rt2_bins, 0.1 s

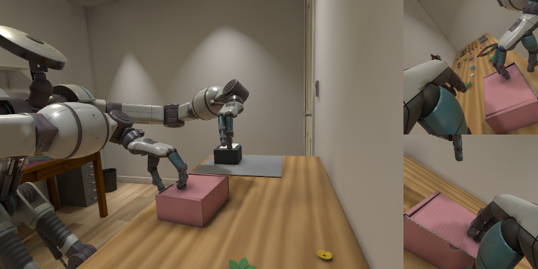R 690 -55 84, 27 -3 -96, 96 -11 27, 58, tips 22 19 153, 30 97 154, 6 98 154. L 831 124 173, 3 -30 -95, -8 95 -30, 85, tips 21 14 152, 21 -129 153, 8 -54 95. Base. Camera 1033 -727 351, -32 93 -16, 95 32 -6

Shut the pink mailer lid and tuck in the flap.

0 128 128 133 128 128 128 150 128 131 128 128 125 128 128 126 128 125 142 128 125 127 130 96 128 126 128 128 130 129 128 128 128 128 128 128
